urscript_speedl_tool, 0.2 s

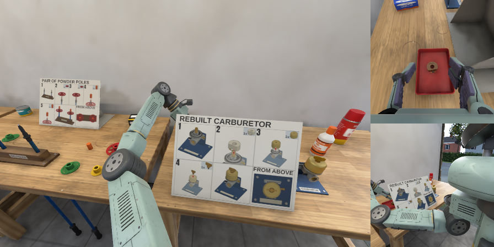R 54 405 595, 67 73 -14, -21 0 -98, 76. Base. Head 4 32. Camera 513, 0 53 85, 100 0 0

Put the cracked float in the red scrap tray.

speedl(in_tool([0.033, 0.001, -0.202, 0.00, 0.00, 0.00]), a=5)
rq_move(64)
set_base([0.000, 0.000, 0.00])
set_head([0.00, 0.00])
